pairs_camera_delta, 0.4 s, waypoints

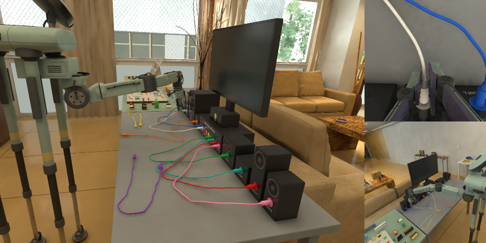R -11 -87 1632, 12 93 35, -25 -32 91, 9. Base. Camera 487, 4 -95 -32

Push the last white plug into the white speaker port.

position x=+12 y=+0 z=+3 rotation rx=+0.0 ry=+0.2 rz=+0.1 grip=-9 | base forward=+0 left=+0 turn_left=+0.0
